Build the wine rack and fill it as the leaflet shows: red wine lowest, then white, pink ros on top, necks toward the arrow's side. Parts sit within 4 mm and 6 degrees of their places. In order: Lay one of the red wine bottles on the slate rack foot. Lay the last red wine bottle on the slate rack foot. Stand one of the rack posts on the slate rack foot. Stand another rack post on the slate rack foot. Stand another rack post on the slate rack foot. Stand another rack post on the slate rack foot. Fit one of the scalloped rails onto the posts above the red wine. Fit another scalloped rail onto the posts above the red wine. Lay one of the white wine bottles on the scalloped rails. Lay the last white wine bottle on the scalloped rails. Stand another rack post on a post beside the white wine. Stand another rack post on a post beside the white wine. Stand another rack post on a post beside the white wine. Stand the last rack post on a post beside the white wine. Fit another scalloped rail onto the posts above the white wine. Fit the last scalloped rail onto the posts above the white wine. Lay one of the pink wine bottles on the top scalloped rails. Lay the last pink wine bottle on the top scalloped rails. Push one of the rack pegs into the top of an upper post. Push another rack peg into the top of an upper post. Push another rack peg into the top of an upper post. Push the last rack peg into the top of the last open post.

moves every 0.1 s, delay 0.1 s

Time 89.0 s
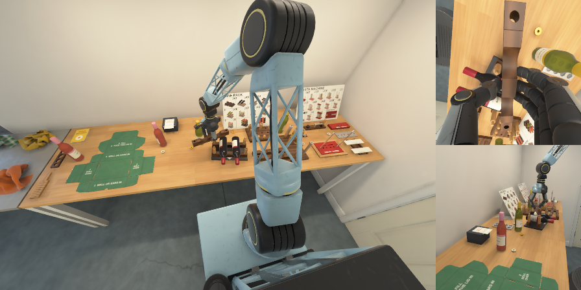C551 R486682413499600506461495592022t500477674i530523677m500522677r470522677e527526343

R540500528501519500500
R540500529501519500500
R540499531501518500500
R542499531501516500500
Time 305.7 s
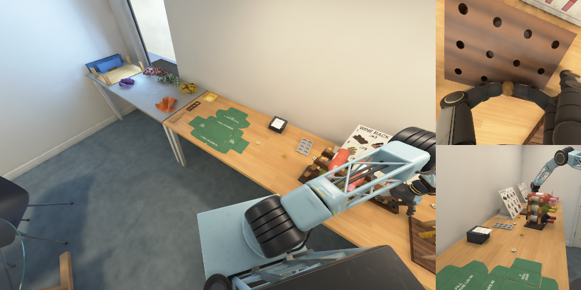C551 R745725318501600500593499463017t500478657i530608670m500518659r470609669e649590314

R500481500i500493504m500483492r500492505
R497471501501499500500i500493504m500484492r500492505
R494463502500497500500t500508496r500493503
R490455503500492500500i500496502m500485492
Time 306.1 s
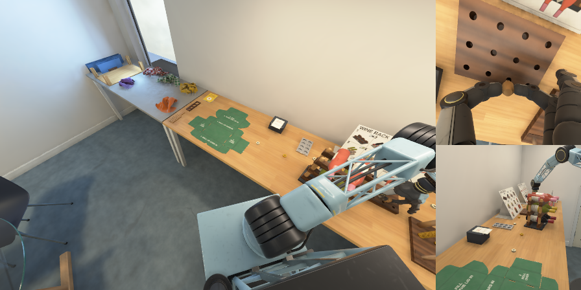C551 R744716319501600501593499464017t500478657i530602673m500518660r470600674e648586313

R486450505500487500500t500508497i500496502
R483448505500484501500m500485493r500497501
R483448506500483501500i500497501r500498501
R483449506500482501500m500486493
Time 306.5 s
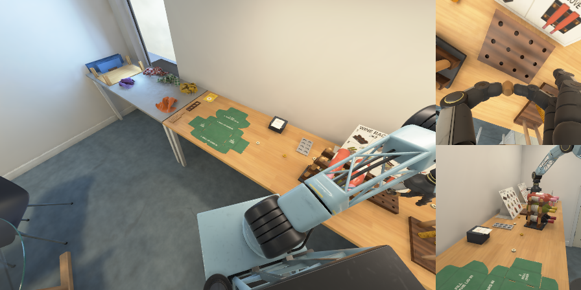C551 R739696320501600501598499482018t500477657i530598675m500518660r470596676e640569313

R482448506500482500500
R480449506499483500500i500498501
R478450507499483500500
R473454509500483501500
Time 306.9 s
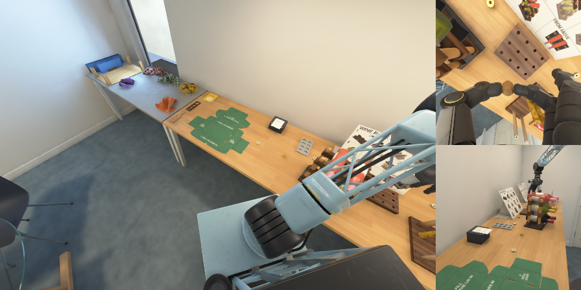C551 R731675323502600500600498507018t500477657i530596676m500518660r470595676e630553310

R469457510500483501500
R462465512500483501500
R457474515500483501500
R452486516499483501500
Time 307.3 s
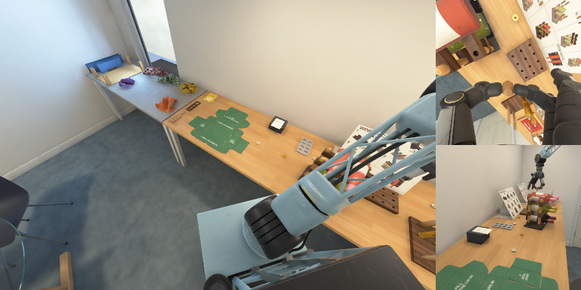C551 R717659327502600501595498531018t500477657i530594677m500518660r470595676e617538307

R451495516499485500500
R458505513500491500500
R469511510500496501500
R485515504
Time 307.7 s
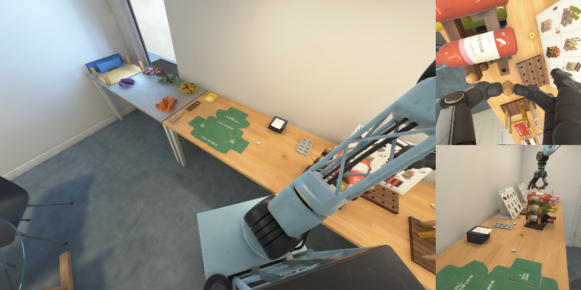C551 R699658333502600501588497547018t500477657i530594677m500518660r470595676e605528306

R495515502
R499510500
R500503500
hold
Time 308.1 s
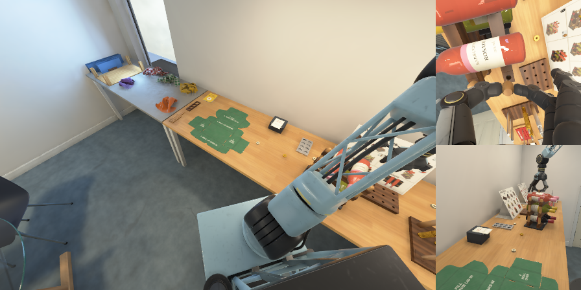C551 R696663334501600501588499548018t500477657i530594677m500518660r470595676e604528308

hold
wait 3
R501507501
R501513501501500500500
R501515501
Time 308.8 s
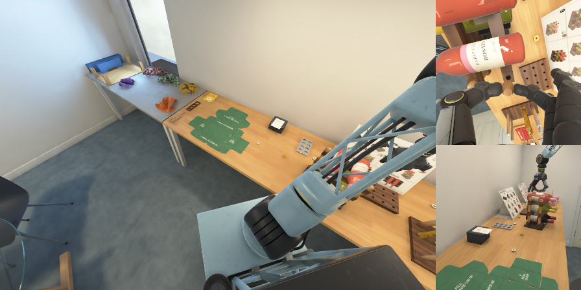C551 R697663334501600501588498548018t500477657i530594677m500518660r470595676e605529308

R500512500
R499509500
R499508501
R500505500
